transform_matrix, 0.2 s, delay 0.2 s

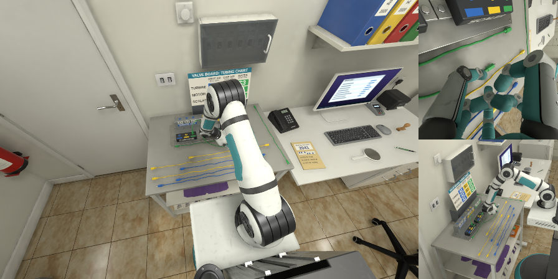R 563 -95 897, 2 -71 -71, -94 -24 22, 27, tips 0 -17 146, 26 -8 108, 16 21 108, -12 17 146, 20 7 93. Base. Camera 15 173 1732, 58 -12 -81, -20 -98 0
matrix: 0.328 -0.945 0.016 0.563 -0.666 -0.243 -0.706 -0.095 0.671 0.220 -0.708 0.897; gripper: 0.027; thumb: 0.000 -0.017 0.146; index: 0.026 -0.008 0.108; middle: 0.016 0.021 0.108; ring: -0.012 0.017 0.146; little: 0.020 0.007 0.093
base: 0.000 0.000 0.000

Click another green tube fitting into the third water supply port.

matrix: 0.345 -0.938 0.035 0.561 -0.656 -0.267 -0.706 -0.113 0.671 0.221 -0.707 0.883; thumb: 0.000 -0.016 0.146; index: 0.026 -0.008 0.109; middle: 0.016 0.022 0.108; ring: -0.012 0.018 0.146; little: 0.020 0.007 0.094
